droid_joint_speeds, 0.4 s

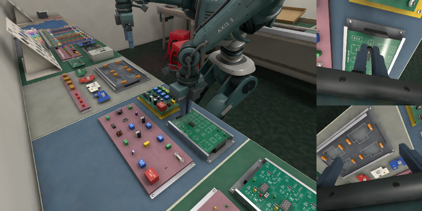R joints 98 14 -83 80 -84 101 -113, 485 -22 205, 0 0 -100, 0 100 0, 110. L joints -30 133 0 118 113 -43 139, 368 366 63, 1 1 -100, -95 -31 -1, 11. Torso joints 336. Base. Camera 572 768 454, -20 -75 -63, -96 29 -4

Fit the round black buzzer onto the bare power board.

[0.00, 0.00, 0.00, 0.00, 0.00, 0.00, 0.00, 0.00, -0.14, 0.02, 0.03, -0.01, -0.06, 0.09, 0.10, 0.94, -0.001, 0.000, 0.000, 0.000]
